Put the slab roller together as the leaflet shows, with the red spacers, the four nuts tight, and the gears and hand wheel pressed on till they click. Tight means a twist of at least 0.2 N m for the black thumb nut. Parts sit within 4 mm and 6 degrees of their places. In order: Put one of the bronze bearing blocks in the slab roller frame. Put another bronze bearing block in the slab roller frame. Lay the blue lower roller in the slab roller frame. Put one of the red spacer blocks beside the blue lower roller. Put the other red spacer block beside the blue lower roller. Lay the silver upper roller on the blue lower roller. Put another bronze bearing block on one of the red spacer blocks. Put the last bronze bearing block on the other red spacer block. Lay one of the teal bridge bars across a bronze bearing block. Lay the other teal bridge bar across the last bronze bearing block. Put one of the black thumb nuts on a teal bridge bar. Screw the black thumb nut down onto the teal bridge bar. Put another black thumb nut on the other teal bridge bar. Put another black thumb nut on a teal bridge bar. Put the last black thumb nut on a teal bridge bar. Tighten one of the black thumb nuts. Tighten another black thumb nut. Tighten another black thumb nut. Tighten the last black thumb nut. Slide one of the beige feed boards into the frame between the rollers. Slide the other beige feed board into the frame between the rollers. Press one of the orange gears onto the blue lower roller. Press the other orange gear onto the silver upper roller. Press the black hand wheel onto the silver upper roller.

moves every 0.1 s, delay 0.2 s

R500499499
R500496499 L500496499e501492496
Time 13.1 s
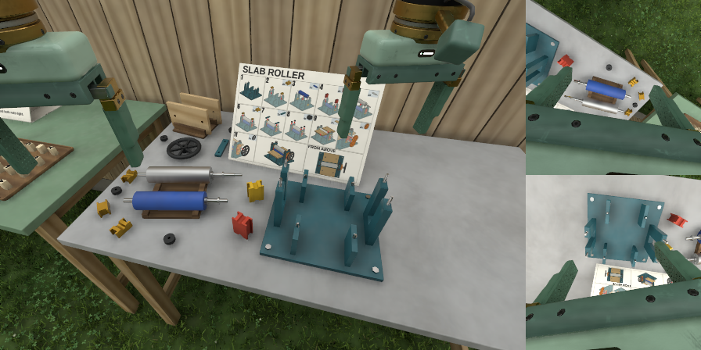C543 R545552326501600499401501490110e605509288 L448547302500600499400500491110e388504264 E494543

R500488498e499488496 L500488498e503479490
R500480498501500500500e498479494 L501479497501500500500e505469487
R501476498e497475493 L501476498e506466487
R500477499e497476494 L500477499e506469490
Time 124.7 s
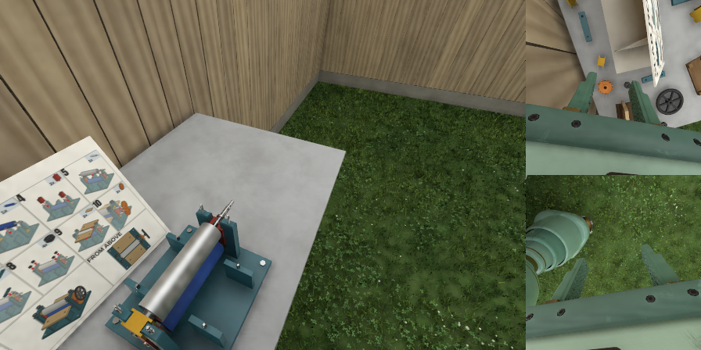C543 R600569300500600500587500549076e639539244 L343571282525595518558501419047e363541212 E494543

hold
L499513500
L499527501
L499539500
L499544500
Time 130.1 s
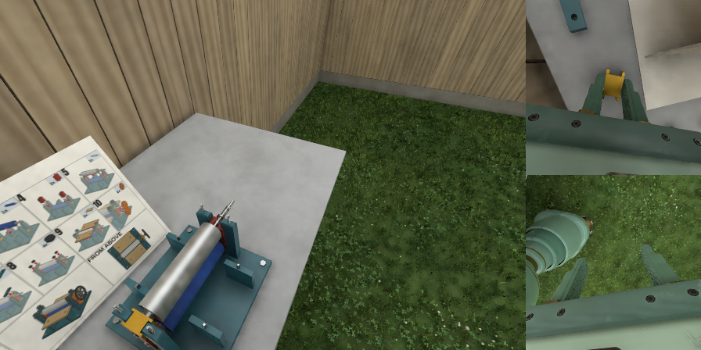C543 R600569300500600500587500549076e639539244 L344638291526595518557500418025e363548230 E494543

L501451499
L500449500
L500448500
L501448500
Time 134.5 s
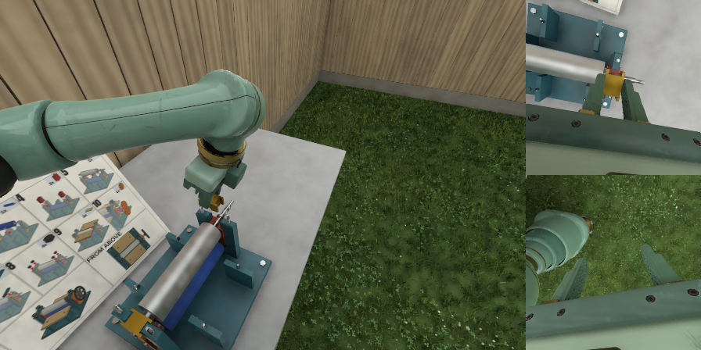C543 R600569300500600500587500549076e639539244 L474590327471595513542501591025e421542297 E494543

L500515502500501500500
L500521503
L499522502500501499500
L500516501
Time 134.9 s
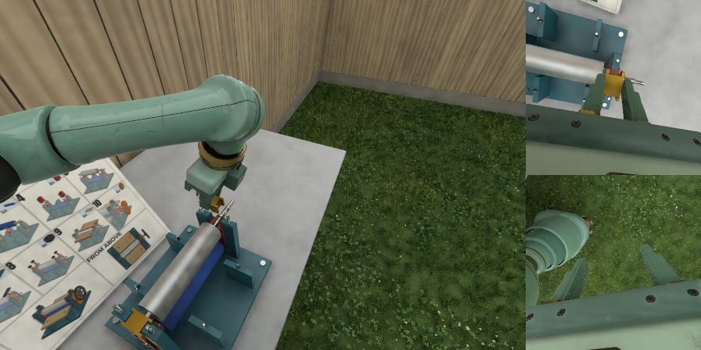C543 R600569300500600500587500549076e639539244 L474595328471595513543501590025e422546297 E494543

L500507500500501500500
hold
L500499499
hold
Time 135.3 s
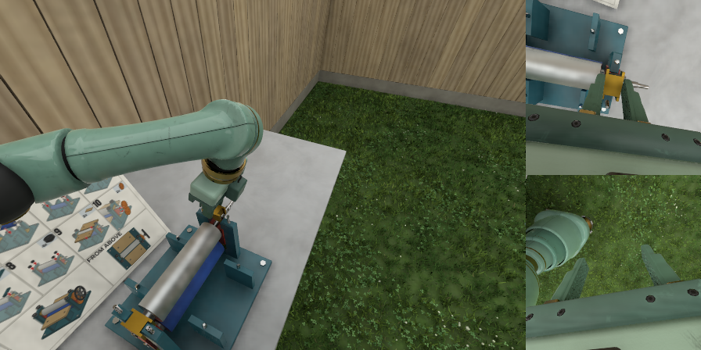C543 R600569300500600500587500549076e639539244 L474600328472595513544501590025e422550296 E494543

L499500499
L500502499500500501500
L500504499
L501505499500500501500
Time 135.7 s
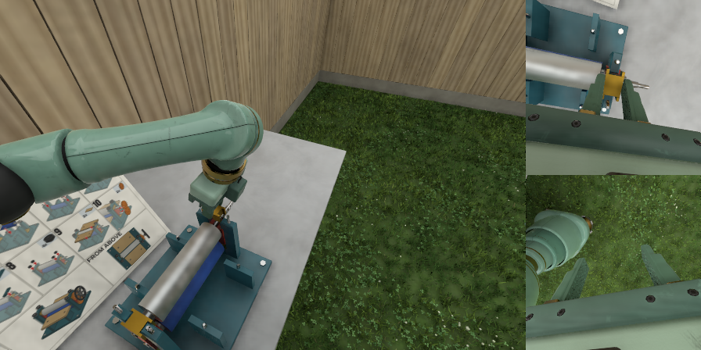C543 R600569300500600500587500549076e639539244 L474600328472595513544501590025e422550296 E494543

L500505499
L500504499
L500504500
L500504500
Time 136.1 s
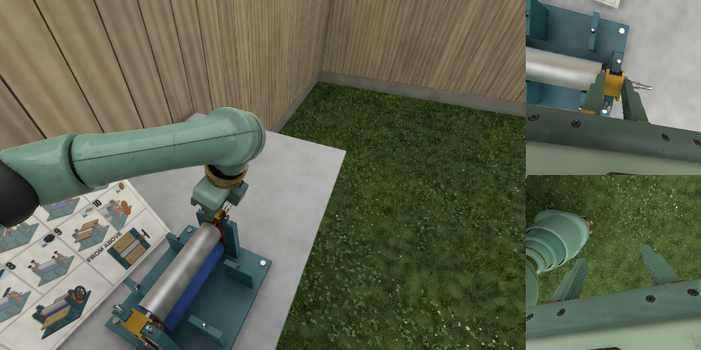C543 R600569300500600500587500549076e639539244 L474603328471595513544501590025e422552296 E494543

L500504500
hold
hold
hold
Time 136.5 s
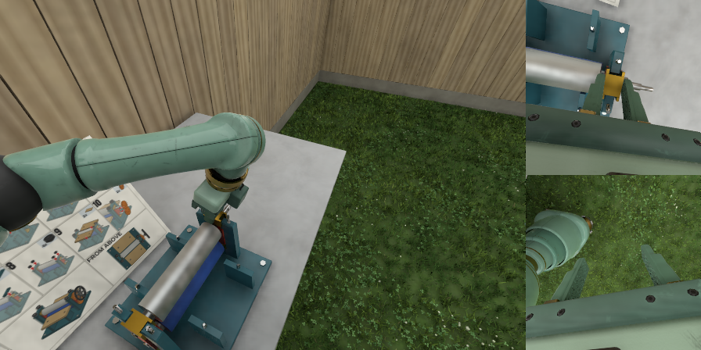C543 R600569300500600500587500549076e639539244 L474605328471595513544501590025e422553296 E494543

L500499499500500500510
L500499499500500500509
hold
hold
L499490500
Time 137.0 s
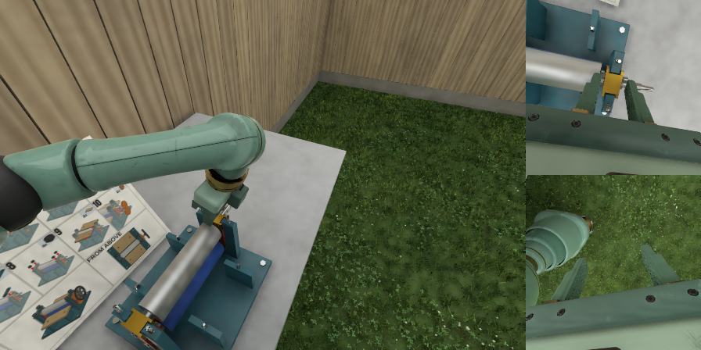C543 R600569300500600500587500549076e639539244 L474604328471595513544501590034e422553296 E494543

L498473501
L493456506501500499500e494470501
L484447514503501498500e487469498
L473448525506502497500e479477494
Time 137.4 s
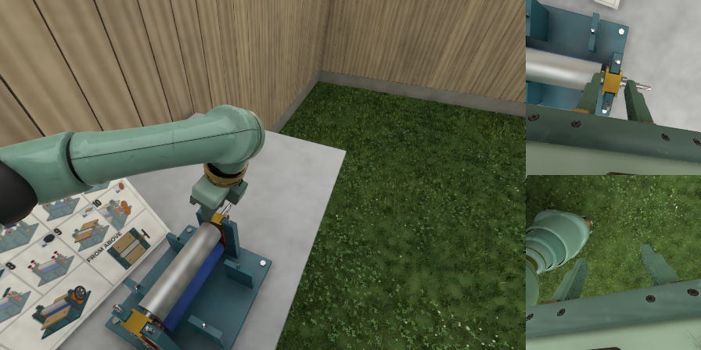C543 R600569300500600500587500549076e639539244 L474600328471595513544501590034e422549297 E494543

L463456534509502495500e473491491
L456464539511502493500e468507488
L452470540513503492500
L449473538516499490500
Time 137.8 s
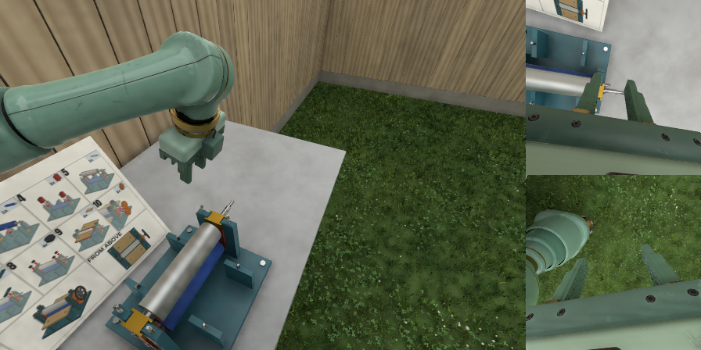C543 R600570300500600500587500549076e639539244 L462578340477595523546490588034e410541293 E494543

L447475535519492485500
L445476529520483478500
L445477522520476472500
L446480514518472467500e466524467
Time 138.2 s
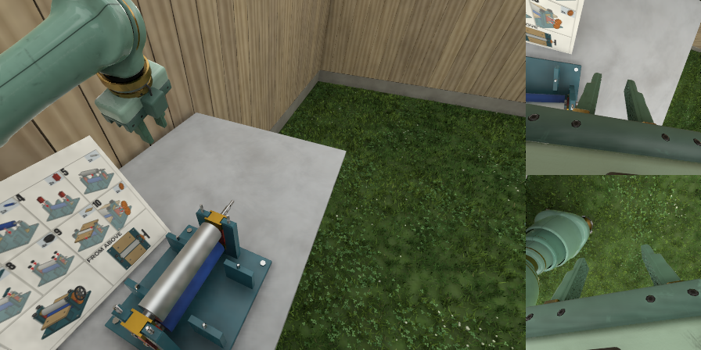C543 R600569300500600500587500549076e639539244 L441566355492590543536462585034e397550285 E494543

L447483506515471464500e468525464
L448487498512471461500e468521460
L449492492508471460500
L450496486505472458500
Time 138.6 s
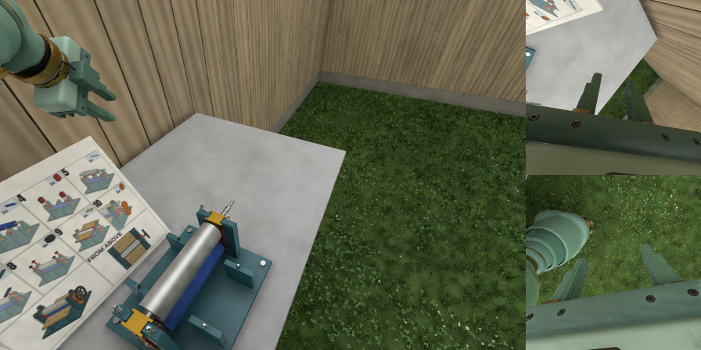C543 R600570300500600500587500549076e639539244 L419559360511576564478439576034e383559271 E494543

L453501481501472457500
L455505478497473456500
L457509475494474456500
L459513473492474456500
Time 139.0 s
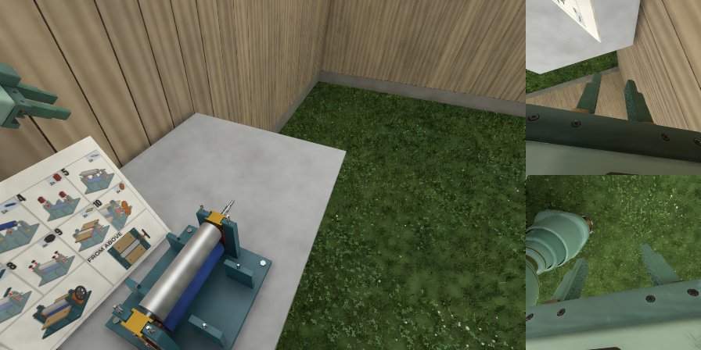C543 R600569300500600500587500549076e639539244 L401558355523563574426462555034e374563256 E494543

L461516471489474456500e486494451
L464519470486475457500
L466522470484476458500
L468525470483475459500e496492464
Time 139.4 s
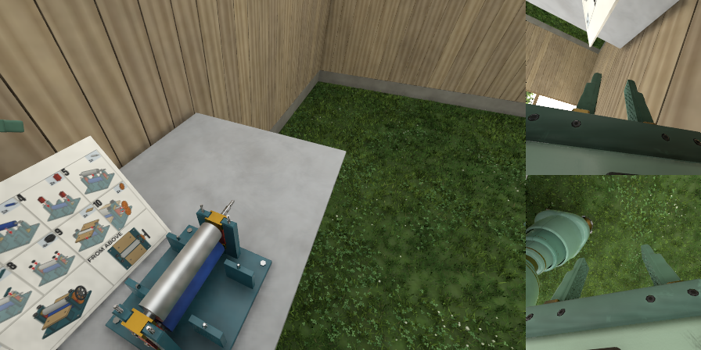C543 R600569300500600500587500549076e639539244 L384562344531554578405523521034e367562235 E494543

L469528469481475460500e501506471
L470532467480474460500
L471535467478473460500
L473538467477472461500
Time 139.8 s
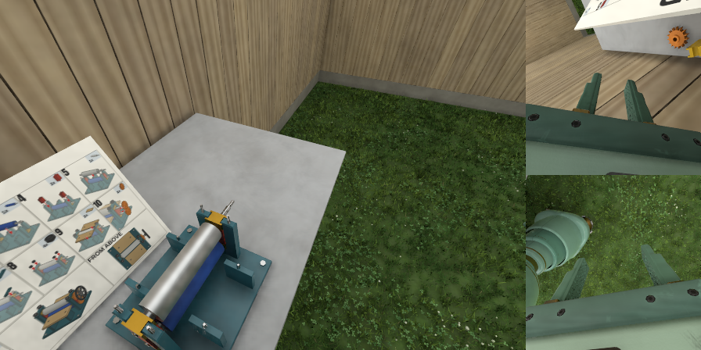C543 R600570300500600500587500549076e639539244 L371572332534553577435573478034e365560220 E494543

L474540467477472462500
L476543466477471462500
L477547466477471463500
L478550467477470464500
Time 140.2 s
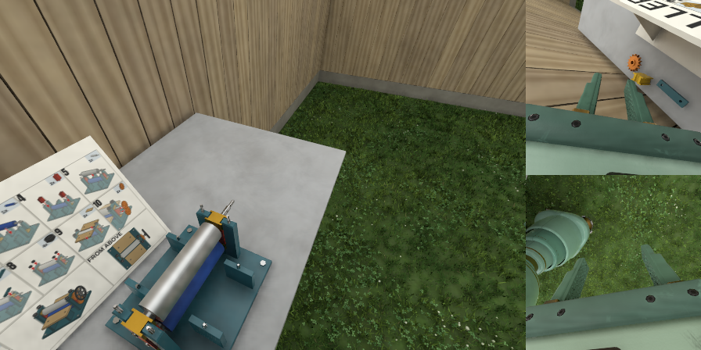C543 R600569300500600500587500549076e639539244 L358588317535558574507577436034e367565209 E494543

L480554468478470464500
L484556471481471466500
L488556477484475470500
L493547484489482477500e505515505
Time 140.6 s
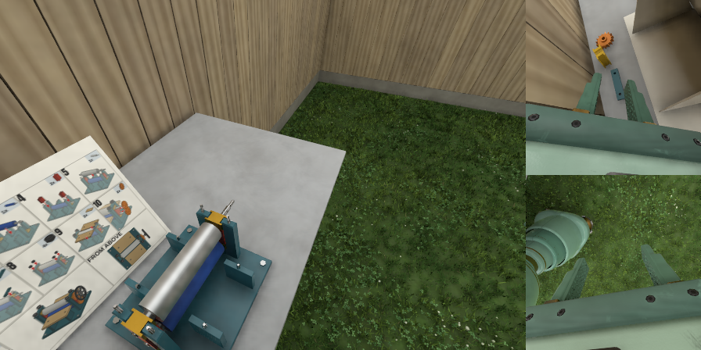C543 R600569300500600500587500549076e639539244 L350606305535562570561541432034e368566205 E494543

L498530493494490487500e505516506
L501518498497495494500e505513504
L502514500498497496500
L501511500499498497500
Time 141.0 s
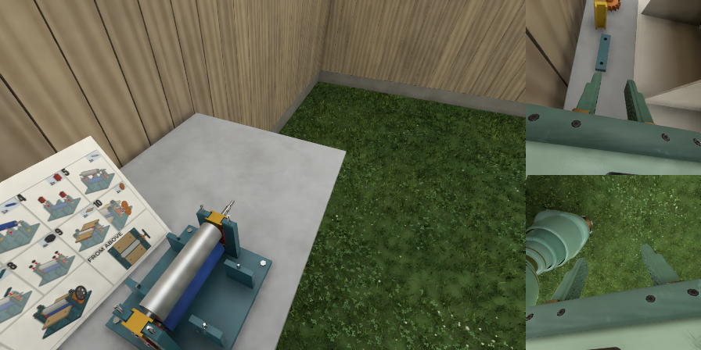C543 R600570300500600500587500549076e639539244 L347626298538561569586504450034e371573206 E494543

L501506500
hold
L500499500
hold
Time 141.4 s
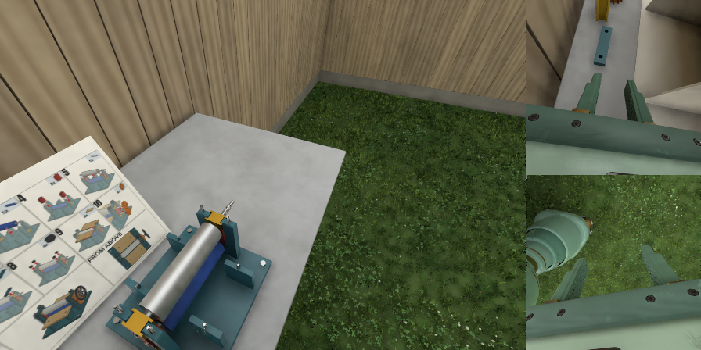C543 R600570300500600500587500549076e639539244 L347630298538561569588500452034e372575207 E494543

L499501504500499500515
L499503511501498499500
L500504517502497499500
L500505520503497499500
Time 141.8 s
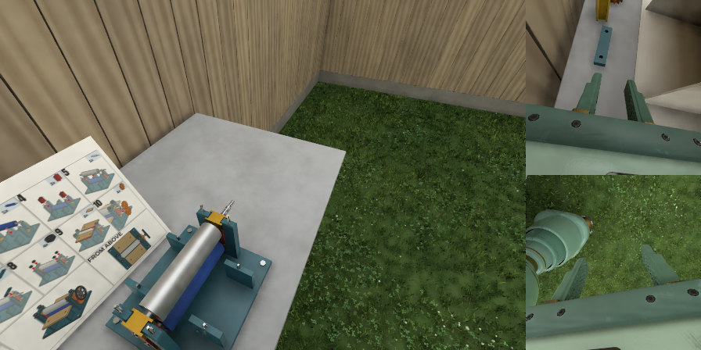C543 R600570300500600500587500549076e639539244 L347630299537561570588500453049e372576209 E494543

L501507519503497499500
L502508519503496498500
L504508518
L505509517
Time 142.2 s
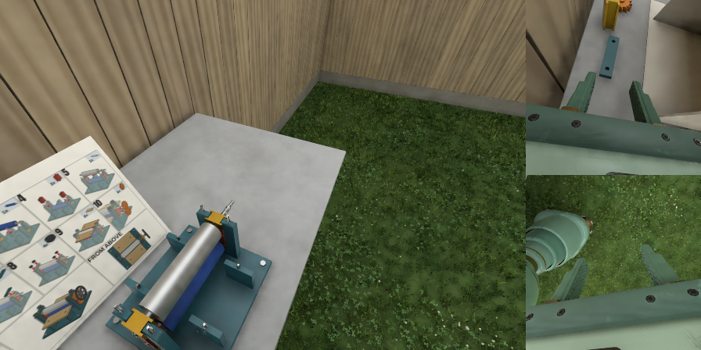C543 R600570300500600500587500549076e639539244 L347633307536557574590500456049e373580215 E494543

L505509516
L505509514
L505507510
L502503505
